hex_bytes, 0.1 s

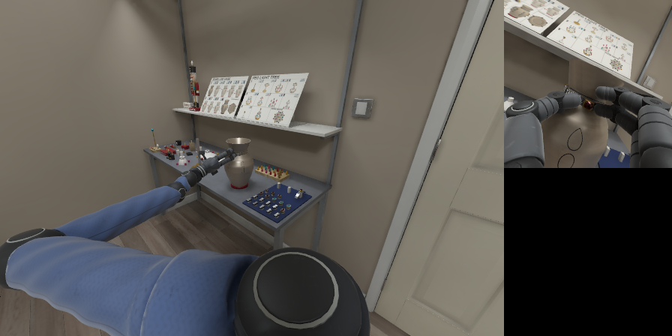R -113 316 976, 66 -27 70, 60 -37 -71, 21, tips 0 -22 159, 15 20 160, -15 21 160. Base. Head -72 22. Camera 1284, 0 38 92, 100 0 0

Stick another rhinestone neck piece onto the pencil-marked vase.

7FE7FB7FD800800800DC8800800800800800800800800800800800800800800
